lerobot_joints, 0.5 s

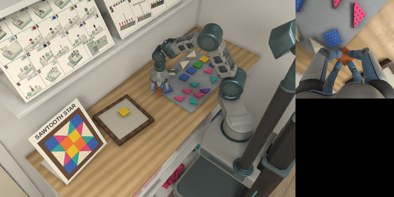R joints 42 -59 28 106 0 47 -70, 553 -2 66, 0 0 -100, 6 100 0, 29, tips 0 -24 158, 24 0 158, 0 25 158, -24 0 158. Torso joints 531. Base. Camera -102 852 1229, 43 -49 -76, -76 -65 -1
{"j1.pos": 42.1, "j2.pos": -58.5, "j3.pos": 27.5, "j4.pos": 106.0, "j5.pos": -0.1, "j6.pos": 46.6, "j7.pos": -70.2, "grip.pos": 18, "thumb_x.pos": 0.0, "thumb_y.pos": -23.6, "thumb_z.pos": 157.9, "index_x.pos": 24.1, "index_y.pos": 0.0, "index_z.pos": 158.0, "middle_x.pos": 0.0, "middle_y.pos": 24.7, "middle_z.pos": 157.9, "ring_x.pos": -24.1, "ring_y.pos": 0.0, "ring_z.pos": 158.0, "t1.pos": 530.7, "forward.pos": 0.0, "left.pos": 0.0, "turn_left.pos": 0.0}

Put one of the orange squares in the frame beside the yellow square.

{"j1.pos": 20.8, "j2.pos": -53.1, "j3.pos": 38.4, "j4.pos": 85.9, "j5.pos": -0.3, "j6.pos": 55.4, "j7.pos": -50.8, "grip.pos": 9, "thumb_x.pos": 0.0, "thumb_y.pos": -19.6, "thumb_z.pos": 156.3, "index_x.pos": 18.1, "index_y.pos": 0.0, "index_z.pos": 155.5, "middle_x.pos": 0.0, "middle_y.pos": 18.6, "middle_z.pos": 155.3, "ring_x.pos": -18.1, "ring_y.pos": 0.0, "ring_z.pos": 155.5, "t1.pos": 530.1, "forward.pos": -0.1, "left.pos": 0.0, "turn_left.pos": 0.0}
